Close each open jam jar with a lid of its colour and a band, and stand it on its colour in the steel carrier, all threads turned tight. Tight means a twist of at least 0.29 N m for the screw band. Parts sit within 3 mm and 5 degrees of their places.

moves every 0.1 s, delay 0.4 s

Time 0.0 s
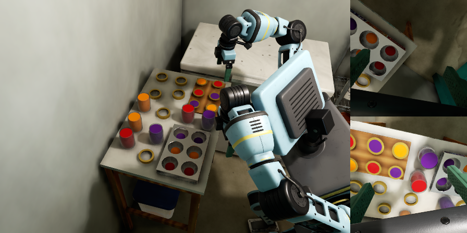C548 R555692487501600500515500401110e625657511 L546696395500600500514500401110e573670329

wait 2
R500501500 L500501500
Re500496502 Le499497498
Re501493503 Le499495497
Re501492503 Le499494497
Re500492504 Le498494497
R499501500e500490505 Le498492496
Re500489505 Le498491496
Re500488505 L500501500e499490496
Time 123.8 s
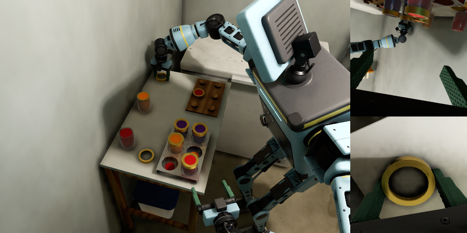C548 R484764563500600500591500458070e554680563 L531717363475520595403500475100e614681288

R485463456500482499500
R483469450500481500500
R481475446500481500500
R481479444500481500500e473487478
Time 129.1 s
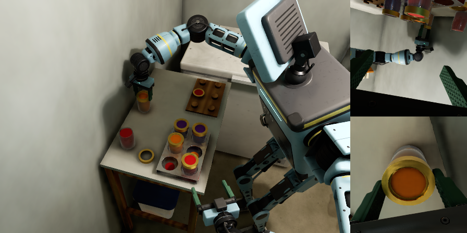C548 R463744501501600500411501545070e528667534 L531717363475520595403500475100e614681288

R515477476501444499500e503492501
R516480475501443499500e501493499
R516482473500443499500e500495498
R516483473500443499500e500494497
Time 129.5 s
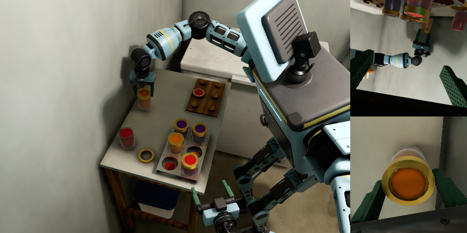C548 R466735497500600500400500501070e529663535 L531717363475520595403500475100e614681288

R517485473500444499500e499493495
R517484472500442500500e498494494
R518486473501443499500e496497492
R517485472501443499500e497496492
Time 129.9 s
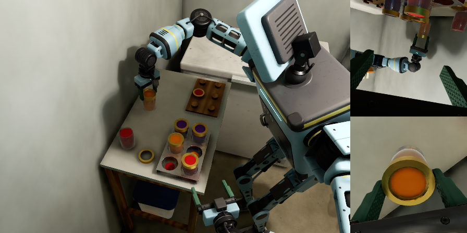C548 R472727486500600500434500425070e530660535 L531717363475520595403500475100e614681288

R517485472500443500500e496496491
R518488473500443499500e495497489
R517487472500443499500e495496488
R518488472500443499500e495496487 L500501502
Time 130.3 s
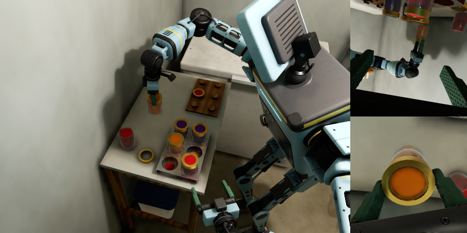C548 R480720474500600500515500401070e529658533 L531717363475520595403500475100e614681288

R518487471500443500500e495495486 L495500515
R518488472501442500500e494498485 L490500530
R517488472500443500500e494499485 L485499543500499500500
R517489472500444500500e494498483 L483500551500498500500
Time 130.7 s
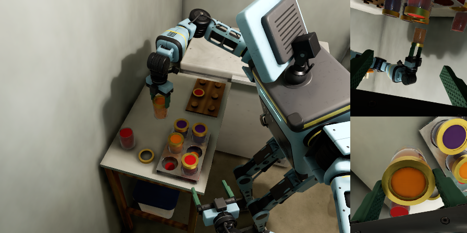C548 R488715462500600500585500447070e527656528 L531717363475520595403500475100e614681288

R518489472500443500500e494497481 L483501555500498500500
R519489471500442500500e494498480 L482500555500498500500
R518489472500444500500e494499479 L482500555500498500500
R518491472501444500500e494500477 L482501556500498500500
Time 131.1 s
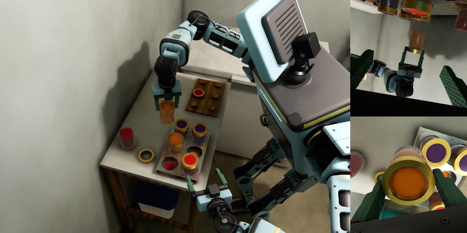C548 R495710450500600500595500530070e525655522 L526717378474520595403500474100e606681290

R518490471500442500500e495499477 L482499556
R518492472500444500500e495501476 L484500553500499500500
R517494472500446500500e495503475 L486499546
R515498476500452500500e496503477 L489500534500499500500
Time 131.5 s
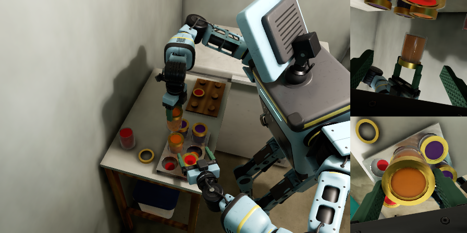C548 R503706438500600500539500592070e522654513 L518717402472520594404500472100e588683297

R510499486500471500500 L494500519
R504499495500490500500
R500499500 L500500500
hold
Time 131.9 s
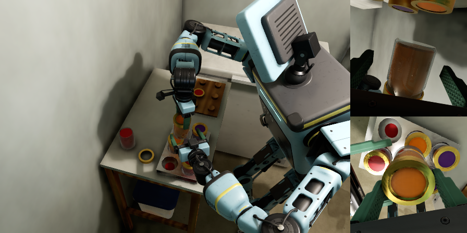C548 R511704426500600500459500591070e520655502 L511717423471520594404500471100e571686310

hold
hold
L500500500500500500463
R500498500500501500500
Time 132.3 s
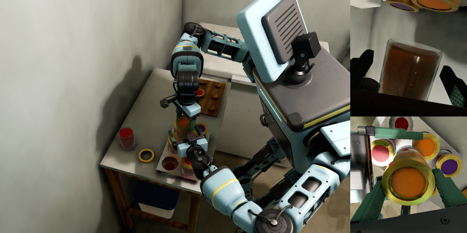C548 R512704423500600500444500583070e519656499 L510717426471520594405500470100e568687313

hold
hold
hold
R501499500500504500500
R501499500500521500500
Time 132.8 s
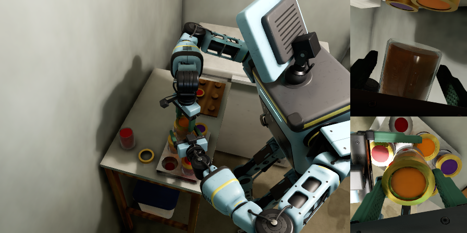C548 R512704423500600500444500583070e519656499 L510717426471520593405500470082e568687313

R500499500500541500500e502494501
R500499500500550500500
R500499500500552500500e503490498
R500499500500552500500
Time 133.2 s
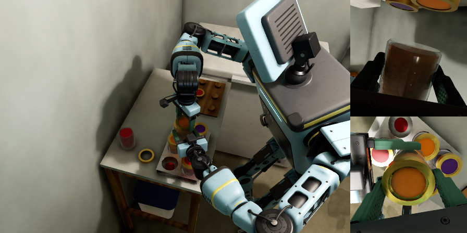C548 R512704423500600500446500584070e519655499 L510717426471520594405500470067e568687313

R500499500500552500500e504488499
R500499500501552500500
R500499500501552500500e504489497
R500500500500552500500e505488498
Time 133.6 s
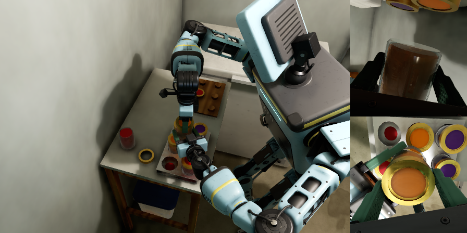C548 R512704423500600500512500599070e520653499 L510717426471520594405500470067e568687313

R500499500500553500500
R500498500500553499500e505488498
R500499501500553499500
R500499501500552499500e505489498
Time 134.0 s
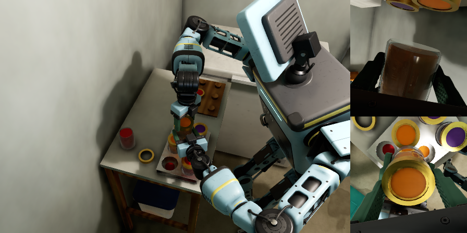C548 R512704423500600500578500562070e522648499 L510717426471520594404501470067e568687313

R500499501500552499500
R500498500500553500500e507486497
R500499500500552500500
R500499500500549500500e507487497
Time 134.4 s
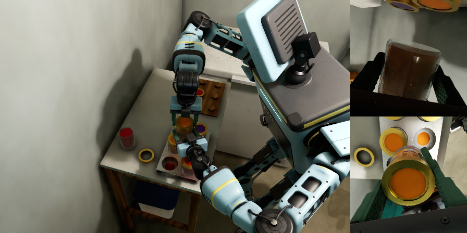C548 R512704423500600500599500487070e524643498 L510717426471520594404501470067e568687313

R499499500500541501500
R500498500500525501500 L499499500500497499506
L499500500500497499505
hold
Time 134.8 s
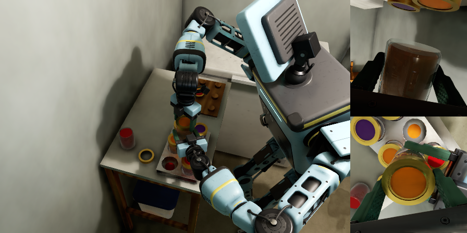C548 R512704423501600500564500423070e526639497 L510717426473520594404499473068e568687313

hold
hold
hold
R500499500500503500500 L499500500500497500532
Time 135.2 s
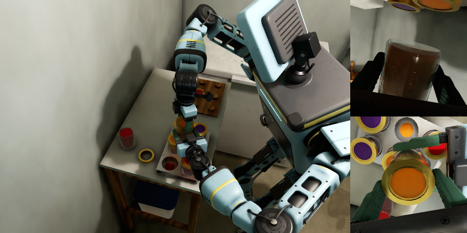C548 R512704423500600500531500405070e528636496 L510717426473520594404500473068e568687313

R500499500500504500500
hold
R500499500500504500500 L500500497
L504500484
R502500502500501500500 L509500469
R511510508503496501500e502497503 L513500452500498500500
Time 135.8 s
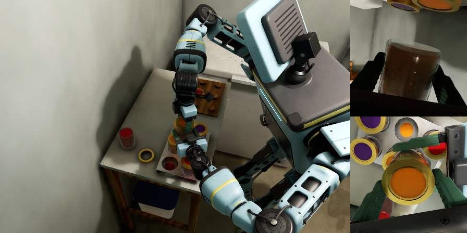C548 R512704423500600500531500405070e528636496 L510717426473520594404500472068e568687313

R524520504501490501500e500500503 L517499446
R530535504500488500500e496507502 L519500444500501500500
R529545504500488500500e492514498 L519500445
R519546503500492499500e491516494 L518500445500502500500
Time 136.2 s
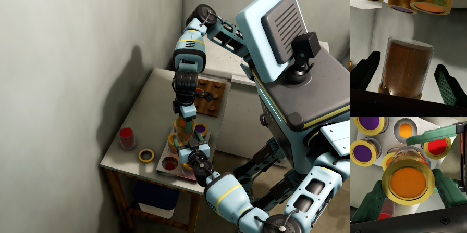C548 R513705424501600500529499404070e528636497 L513718418471520594404500471089e572686309

R506536501500497499500 L518500446
R500520500 L518501446500502500500
R500506500 L518501447500503500500
L516499455
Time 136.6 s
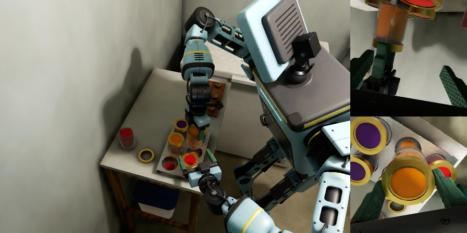C548 R525722425500600500545500411070e526639497 L521717393472520594404500471100e591683296

L512500466
L506500482
R500498500500499500500
L500500500
